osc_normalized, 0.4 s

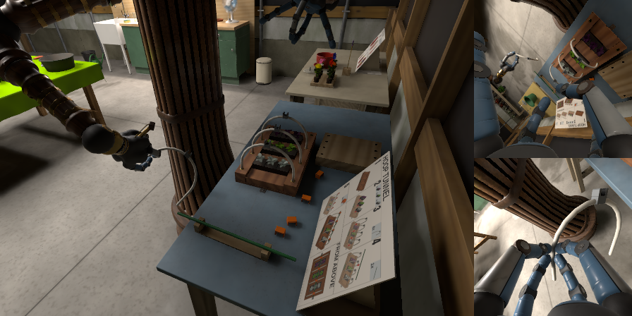R 199 -432 954, -41 60 -69, 42 -55 -72, 13, tips 0 -17 177, 18 1 178, 0 16 178, -18 0 178. L 423 135 1299, -8 -54 -84, -29 82 -50, 23, tips 0 21 179, 146 0 158, 0 -21 179, -146 0 157. Base. Camera 1027 -750 1510, -59 55 -58, 70 71 -4

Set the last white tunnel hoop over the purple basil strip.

[0.130, 0.005, 0.542, 0.045, -0.090, -0.014, 0.99, 0.000, 0.000, 0.000, 0.000, 0.000, 0.000, 0.000, 0.000, 0.000, 0.000, 0.000, 0.000, 0.000, 0.000, 0.000, 0.000, 0.000, 0.000, 0.77, 0.000, 0.000, 0.000, 0.000, 0.000, 0.000, 0.000, 0.000, 0.000, 0.000, 0.000, 0.000, 0.000, 0.000, 0.000]
